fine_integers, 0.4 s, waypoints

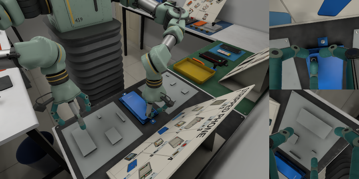R 441 -248 90, 32 -2 -95, -95 -1 -32, 98, tips 0 -57 147, 49 28 147, -49 29 147. L 560 27 22, 16 -2 -99, 39 -92 8, 24, tips 0 20 133, 17 -10 132, -17 -10 131. Base. Camera 793 -271 517, -56 45 -70, 62 78 1
44083,-24816,9009,-20633,20467,-3635,9764,0,-5659,14655,4906,2826,14697,-4936,2900,14686,56014,2748,2238,30212,6197,2314,2388,0,2029,13285,1721,-1050,13234,-1664,-993,13113,0,0,0

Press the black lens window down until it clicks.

44117,-24771,8993,-20627,20516,-3587,9827,0,-5678,14654,4952,2884,14718,-4900,2889,14688,55858,2873,1038,30218,6182,2345,2443,0,2021,13284,1751,-1126,13324,-1886,-1075,13360,-27,-46,-3
